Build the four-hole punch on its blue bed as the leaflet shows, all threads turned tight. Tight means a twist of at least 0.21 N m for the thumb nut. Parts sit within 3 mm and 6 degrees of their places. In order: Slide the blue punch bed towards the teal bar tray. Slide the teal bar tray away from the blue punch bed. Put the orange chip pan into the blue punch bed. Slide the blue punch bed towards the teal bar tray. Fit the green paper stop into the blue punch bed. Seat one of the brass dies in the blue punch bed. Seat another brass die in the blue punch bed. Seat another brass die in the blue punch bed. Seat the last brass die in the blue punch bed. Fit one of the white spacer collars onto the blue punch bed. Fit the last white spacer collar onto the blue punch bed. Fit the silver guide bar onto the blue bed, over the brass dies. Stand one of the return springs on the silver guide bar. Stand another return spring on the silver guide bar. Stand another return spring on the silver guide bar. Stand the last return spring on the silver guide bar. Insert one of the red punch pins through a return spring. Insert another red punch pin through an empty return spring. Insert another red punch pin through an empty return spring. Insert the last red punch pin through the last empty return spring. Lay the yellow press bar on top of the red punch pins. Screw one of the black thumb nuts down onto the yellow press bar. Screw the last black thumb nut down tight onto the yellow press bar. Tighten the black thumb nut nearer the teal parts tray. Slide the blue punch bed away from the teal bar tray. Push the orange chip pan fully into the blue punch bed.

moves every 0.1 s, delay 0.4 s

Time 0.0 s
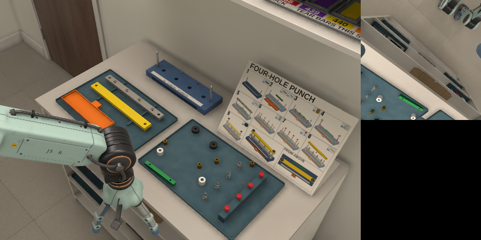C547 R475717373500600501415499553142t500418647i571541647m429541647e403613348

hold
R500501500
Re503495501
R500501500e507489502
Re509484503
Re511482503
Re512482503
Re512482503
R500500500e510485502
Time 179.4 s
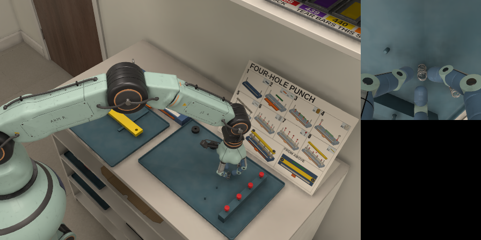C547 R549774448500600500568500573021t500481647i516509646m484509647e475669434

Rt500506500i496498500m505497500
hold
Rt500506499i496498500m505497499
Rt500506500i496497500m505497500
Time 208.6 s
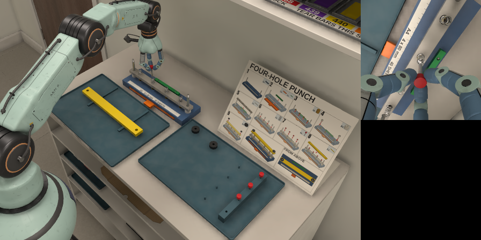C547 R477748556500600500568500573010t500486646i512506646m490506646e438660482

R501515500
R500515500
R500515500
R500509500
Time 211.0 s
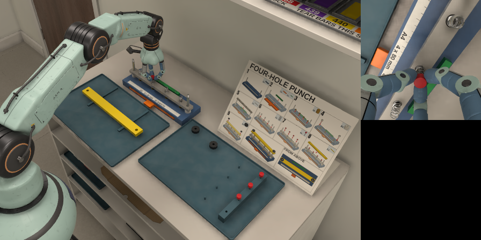C547 R478761556498600501568501573010t500486646i511506646m489506646e440668484

Rt500497500m497501500
Rm498501500
Ri502501500m497502500
hold
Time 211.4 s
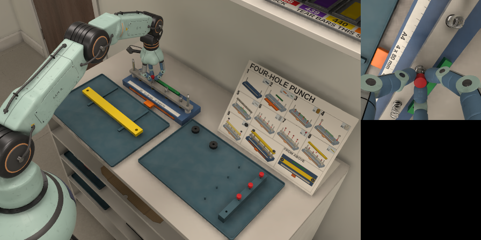C547 R478761556498600501568501573015t500484646i513508647m487507647e440668484

hold
Ri501501500m499501500
Rt500499500
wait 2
R500491498
R502482494
R510485481
R517493468499500500500
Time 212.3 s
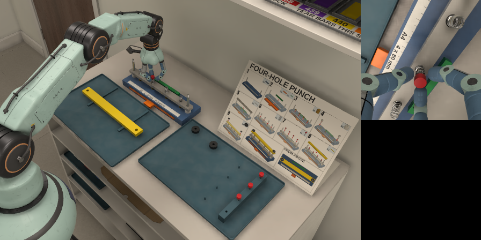C547 R478761556498600501568501573022t500481646i516510646m483509647e440668484

R522497459
R525500455
R527501454
R527500456
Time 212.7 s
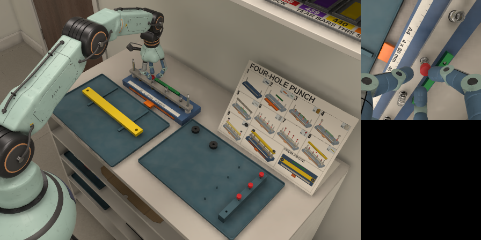C547 R480756552498600501568501573022t500481646i516510646m483509647e441661481

R529499455
R529500455
R529500456
R529500457
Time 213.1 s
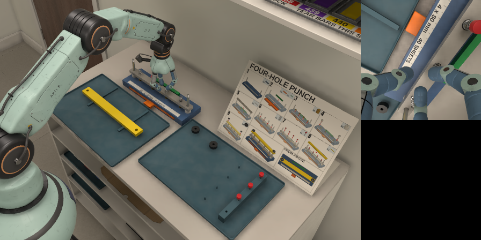C547 R492755531498600501568501573022t500481646i516510646m483509647e448648469

R530500456499500499500
R530501457
R531501456
R530501457
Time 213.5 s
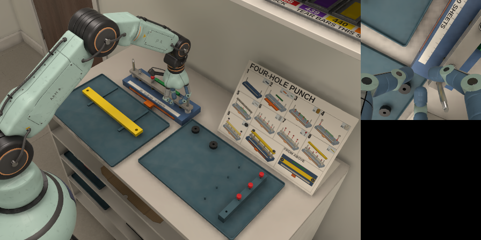C547 R505755511498600501568501573022t500481646i516510646m483509647e455644459

R531502457
R531502458
R531503458
R532503457
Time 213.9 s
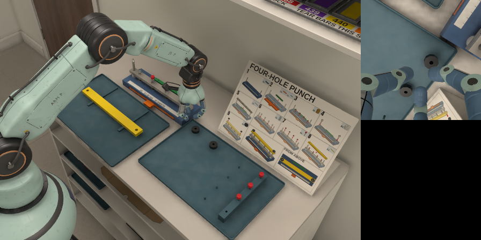C547 R517755494499600501568501573022t500481646i516510646m483509647e460643452

R532504457
R531503459
R531503459
R532503457499500499500
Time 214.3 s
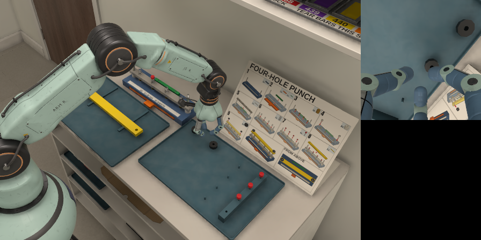C547 R531756476499600501568501573022t500481646i516510646m483509647e468645443

R531502457
R531502457
R530503459
R527506464
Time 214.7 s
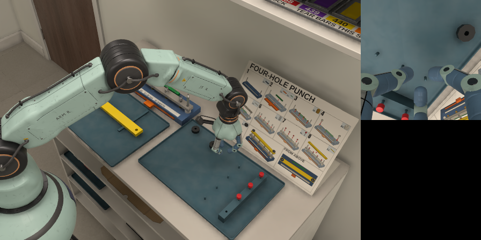C547 R546758457499600501568501573022t500481646i516510646m483509647e475651433

R517510477
R508514489
R503509497
hold
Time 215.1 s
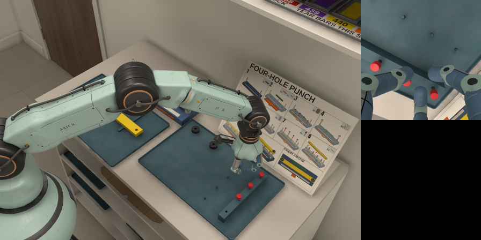C547 R560759438499600500568501573022t500481646i516510646m483509647e482661424

R500500500
hold
R500502501
R500508501
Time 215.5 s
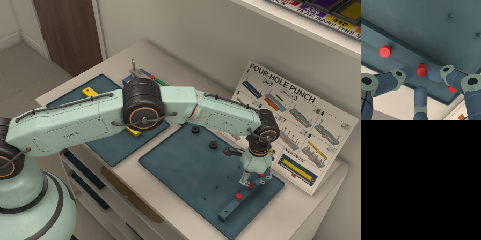C547 R565763432499600500568501573022t500481646i516510646m483509647e485668420

R500514502
R500515502
R500513501
R500508500
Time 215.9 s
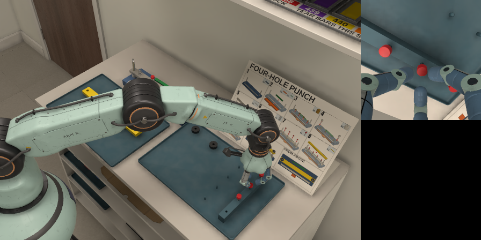C547 R565764432499600500568500573022t500481646i516510646m483509647e485668420

hold
hold
R500500500t500505500i496498500m505498500
hold
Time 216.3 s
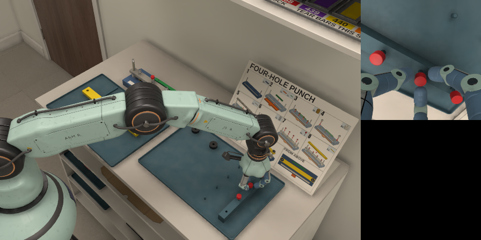C547 R565770432499600500568501573022t500481646i516510646m483509647e486673421

Rt500505500i496497500m505497500
Rt500505500i496497500m505497500
Rt500501500i499500500m501499499
Rt500505497i493496496m507496495
Rt500509494i487493492m513492491
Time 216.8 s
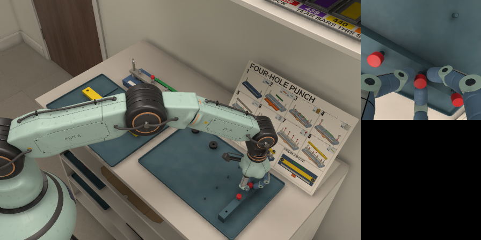C547 R565770432500600500568500573016t500484646i514508647m486508647e486673421

Rt500513493i484491490m517490490
Rt500512494
hold
hold
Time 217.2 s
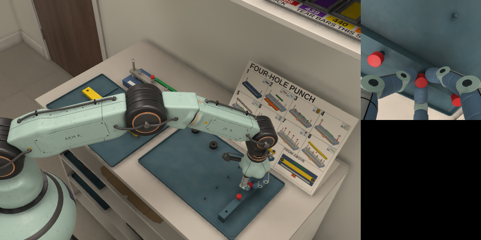C547 R565770432500600500568500573012t500486647i512507647m488507647e486673421

R500489500
R500478501
R497473504
R493475510
R486481523
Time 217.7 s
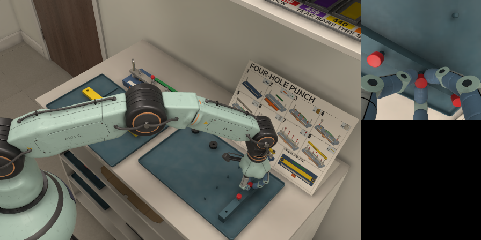C547 R565770432500600500568500573010t500487646i512507646m489506646e486673421

R478488536500499500500
R475491542500498500500
R474492543
R474492543500499500500
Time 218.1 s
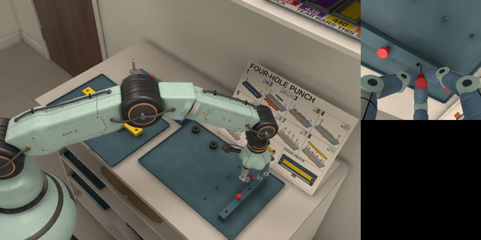C547 R563760434500600500568500573010t500487646i512507646m489506646e484665422

R474491542500499500500
R474491542
R474492542501499501500
R474493542500498501500
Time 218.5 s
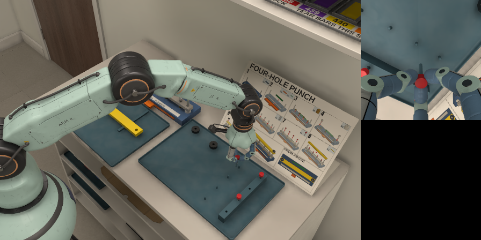C547 R553755452500600500567500574010t500487646i512507646m489506646e478654431

R474492543
R473493542500499500500
R474493542501499500500
R474494542
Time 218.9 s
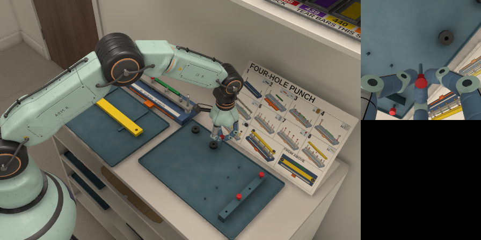C547 R539751473500600500566500575010t500487646i512507646m489506646e469647442

R474495542500499501500
R474495544
R475495543501499500500
R475495543501498500500
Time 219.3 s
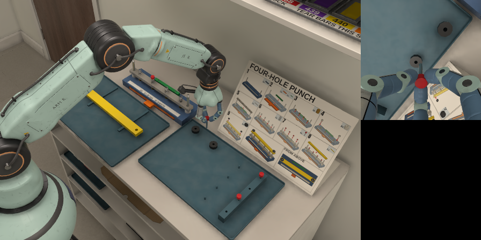C547 R527748491500600500565500576010t500487646i512507646m489506646e462644451

R476494544
R479496542500499500500
R483499537500499500500
R490507524
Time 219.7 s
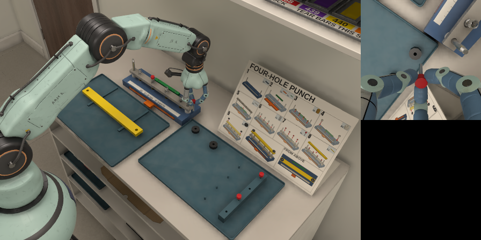C547 R516746510500600500563500577010t500487646i512507646m489506646e456646460

R496513511
R499509503
R500503500
hold
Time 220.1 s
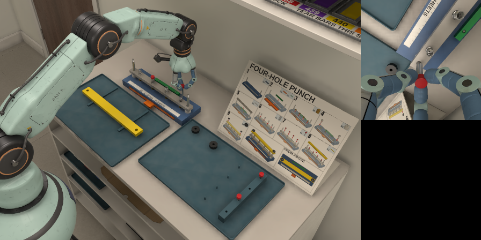C547 R508744526500600499562501578010t500487646i512507646m489506646e453650467

hold
R501502499502500501500
R502505499502500502500
R501510499501500502500
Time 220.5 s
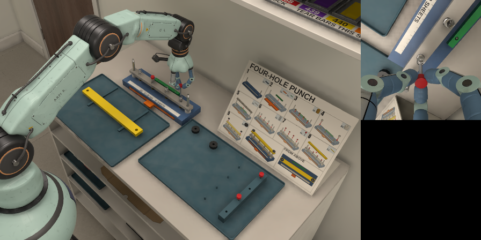C547 R506748529500600499562500579010t500487646i512507646m489506646e453653469

R500514500
R500515500
R500514500
R500509500
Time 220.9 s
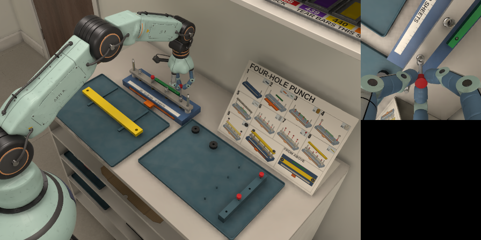C547 R507750529498600501562500578010t500487646i512507646m489506646e454655468

hold
hold
hold
hold
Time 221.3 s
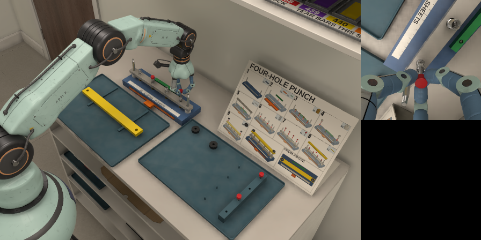C547 R507755529498600501562500578010t500487646i512507646m489506646e455657469

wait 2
R499501501
R499504501
R500506500
R501506500
R500505500
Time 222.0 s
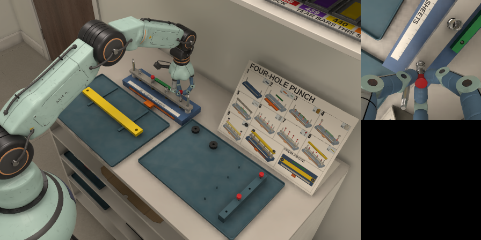C547 R507756529498600502562500578010t500487646i512507646m489506646e455658469

R500505500i485490491m516492491
R500505500
R500504500
R500502500t500510495i487492492m513493492
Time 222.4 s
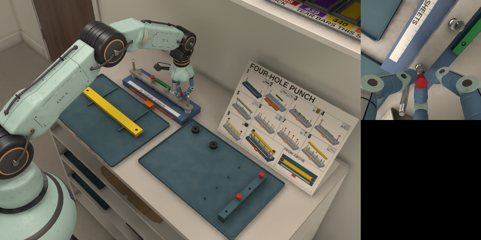C547 R507759529498600501562500578010t500487646i512507646m489506646e455659470

Rt500508496i489494494m511494494
hold
hold
Rt500504498i494497497m506497497
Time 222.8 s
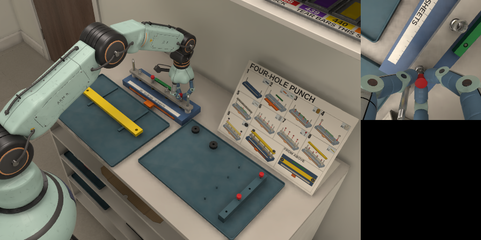C547 R507760529498600501562500578010t500487646i512506646m489507646e456660470

Rt500501500i500499500m501500500
Rt500498500i502501500m498501500
Rt500496500i503502500m497502500
hold
Rt500499500m497501500
Rt500499500i501501500m498501500
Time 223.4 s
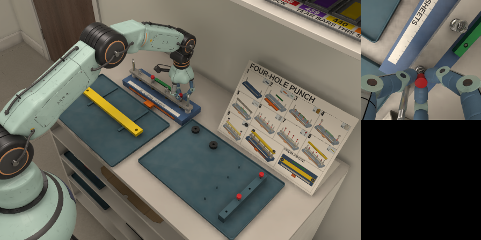C547 R507760529498600502562500578013t500486646i513507647m488507647e456660470

hold
hold
Rm499500500
Rt500499500
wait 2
R501489500
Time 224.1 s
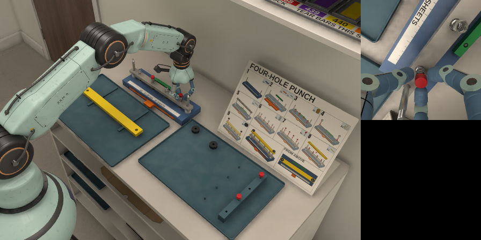C547 R507760529498600502562500578021t500481646i516509646m484509647e456660470

R503478498
R513474491500500499500
R523476484500501498500
R531483474501501498500
R534491466501501498500
R534498460500502497500
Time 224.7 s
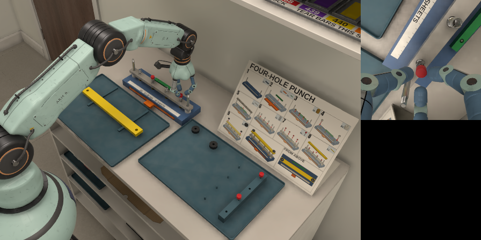C547 R508754528498600502562500579022t500481646i516509646m483509647e455657469

R531501459
R529503459500501498500
R530506457500501498500
R530507457500501498500
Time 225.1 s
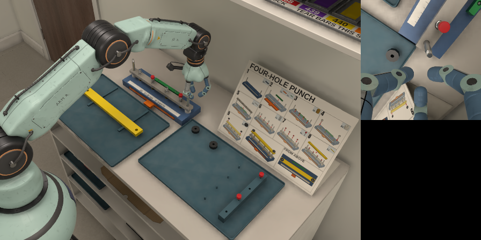C547 R522748516501600503563497577022t500481646i516509646m483509647e459653462

R529507457500501498500
R529507457500501498500
R529508458500501498500
R529508458500501498500
